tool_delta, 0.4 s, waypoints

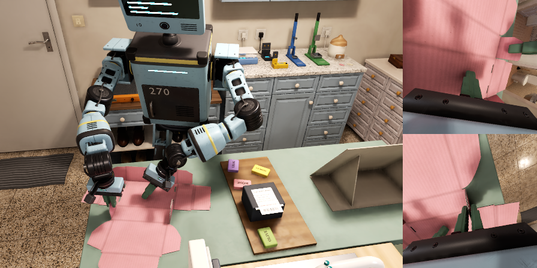R -307 821 731, 0 99 11, -100 -1 6, 8. L -200 854 803, -57 80 -18, -82 -57 10, 0. Base. Camera 870, 1 57 82, 100 -2 0

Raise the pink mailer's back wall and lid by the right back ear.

R501500501500503500492 L496490512502499500501 B500500500
